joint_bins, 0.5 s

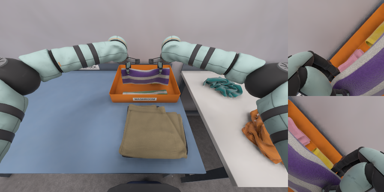R joints 103 45 -76 77 82 -78 84, 695 -93 987, 12 0 -99, 99 0 12, 21, tips 13 22 105, 17 56 106, 4 55 106. L joints 106 45 -81 77 83 -76 85, 694 91 988, 12 0 -99, -99 0 -12, 18, tips 12 -23 105, 18 -53 106, 3 -53 105. Torso joints 179. Base. Head 0 34. Camera 193 0 1296, 69 0 -73, 0 -100 0

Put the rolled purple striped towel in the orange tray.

119 109 129 88 110 154 104 57 128 128 128 128 128 128 128 128 128 118 108 129 88 112 151 106 10 128 128 128 128 128 128 128 128 128 128 128 128 128 128 128
